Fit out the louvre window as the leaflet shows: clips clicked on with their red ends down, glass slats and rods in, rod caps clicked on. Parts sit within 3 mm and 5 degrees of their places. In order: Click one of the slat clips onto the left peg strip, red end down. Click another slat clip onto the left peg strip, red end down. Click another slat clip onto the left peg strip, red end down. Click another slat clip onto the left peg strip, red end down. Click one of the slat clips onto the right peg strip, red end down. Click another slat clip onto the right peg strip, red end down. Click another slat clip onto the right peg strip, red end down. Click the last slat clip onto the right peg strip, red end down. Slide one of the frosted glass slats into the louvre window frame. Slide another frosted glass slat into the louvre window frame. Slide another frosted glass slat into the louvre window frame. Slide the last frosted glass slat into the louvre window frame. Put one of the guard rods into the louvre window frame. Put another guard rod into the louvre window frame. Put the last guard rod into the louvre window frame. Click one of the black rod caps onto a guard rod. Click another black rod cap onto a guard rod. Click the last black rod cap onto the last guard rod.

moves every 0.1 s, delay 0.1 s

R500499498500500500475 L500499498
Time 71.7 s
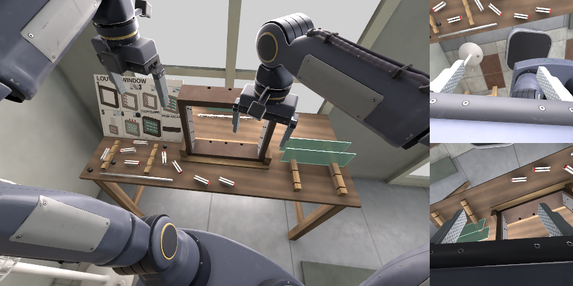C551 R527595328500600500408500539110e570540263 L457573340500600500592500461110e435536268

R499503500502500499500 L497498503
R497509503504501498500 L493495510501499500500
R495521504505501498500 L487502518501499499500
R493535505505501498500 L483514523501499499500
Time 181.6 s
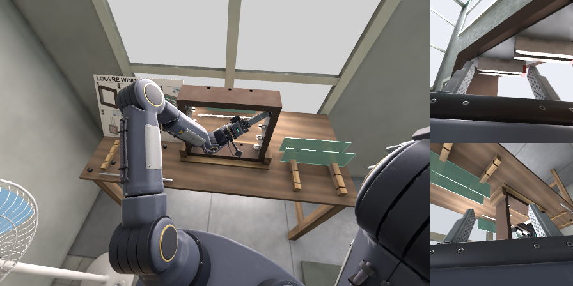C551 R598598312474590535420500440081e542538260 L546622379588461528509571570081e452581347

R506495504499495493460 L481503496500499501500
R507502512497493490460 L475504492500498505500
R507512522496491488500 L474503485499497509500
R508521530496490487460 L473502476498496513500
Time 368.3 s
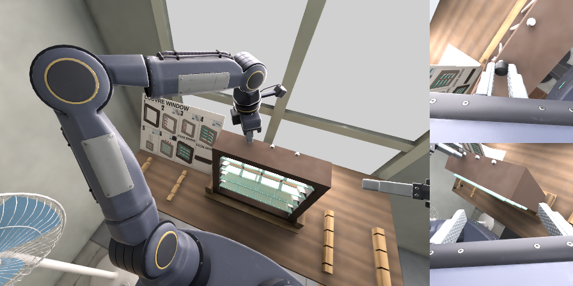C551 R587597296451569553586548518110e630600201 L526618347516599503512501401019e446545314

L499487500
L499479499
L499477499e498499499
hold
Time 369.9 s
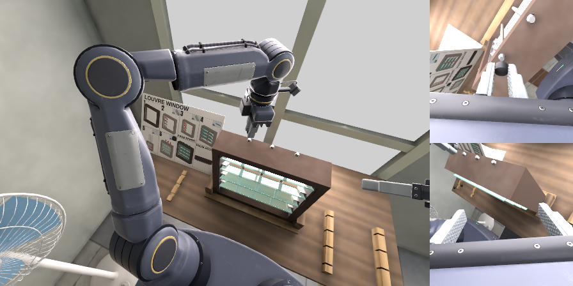C551 R587598296451569553586548518110e630600201 L526613347490600499512500401019e456548320

L499501499498501516500
L500500499498500515500
L499499499499500510500
hold
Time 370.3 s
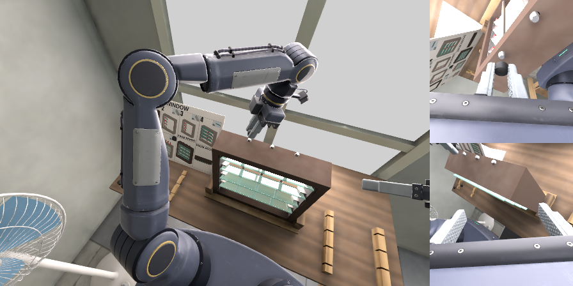C551 R587598296451569553586548518110e630600201 L526613347468595496511500401019e469552325

hold
L498500500
hold
hold
L498506500
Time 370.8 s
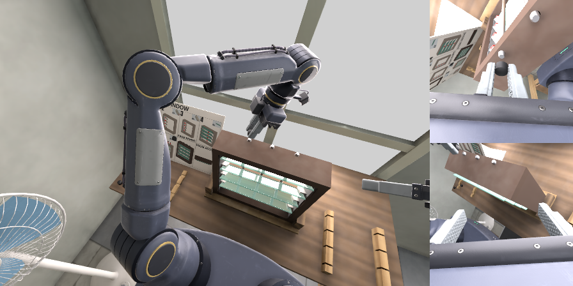C551 R587598296451569553586548518110e630600201 L526613347467594496511500401019e471552325

L498512500
L498511500
L499508499
L499506499
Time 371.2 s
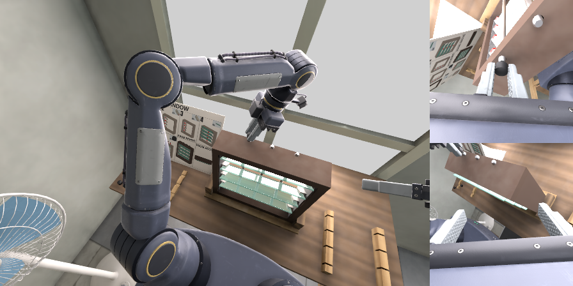C551 R587598296450569553586548518110e630600201 L526617347467594496511500401019e471553326

L498507499
L498509499
L498509499
L498507500
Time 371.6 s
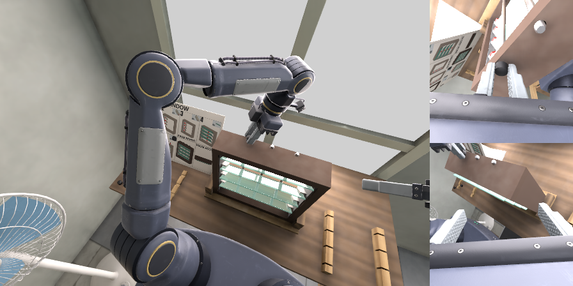C551 R587598296450569553586548518110e630600201 L526620347467594497511500401019e471553326

L497505500
L498500500499500499500
L498496500
L498494500
